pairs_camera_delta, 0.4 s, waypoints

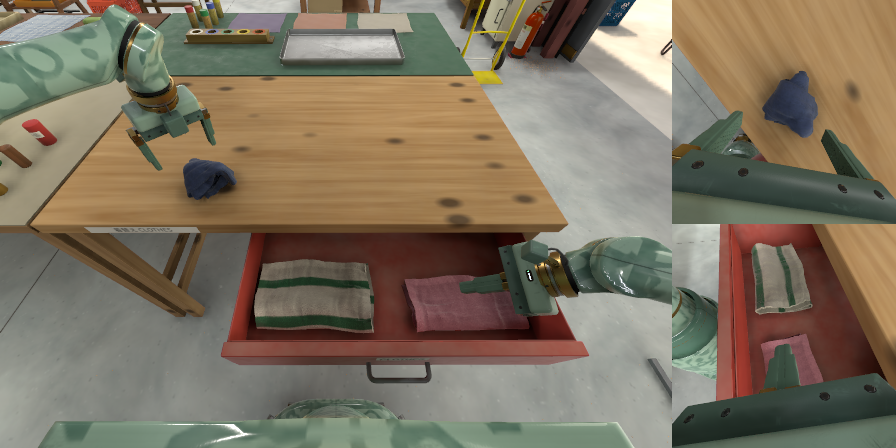R 251 121 496, -66 31 68, 1 -91 42, 0. L -322 -157 555, -14 47 87, 72 -55 41, 110. Base. Head 0 54. Camera 1287, 0 -58 -81

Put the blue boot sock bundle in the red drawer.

R: position x=+5 y=+1 z=+0 rotation rx=+0.7 ry=-0.8 rz=+0.5 grip=+1 | L: position x=-6 y=-7 z=+5 rotation rx=+0.5 ry=-0.1 rz=+1.2 | base forward=+0 left=+0 turn_left=+0.0 | head pan=+0.1 tilt=+0.0
